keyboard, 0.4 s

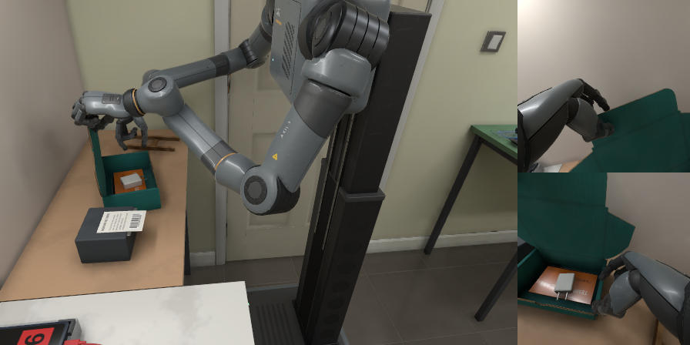R -371 529 971, 23 86 -45, -96 13 -24, 26, tips 17 17 124, 26 75 125, 6 44 75, -13 40 67. L -400 365 766, -60 78 19, 79 52 33, 13, tips 16 -26 124, 25 -67 125, 6 -44 75, -13 -40 66. Base. Camera 626, 3 53 85, 100 -6 0

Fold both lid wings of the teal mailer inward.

R> f18 L> d1 f6 k1 j2 x13 thumb 0 -8 0 index -1 8 0
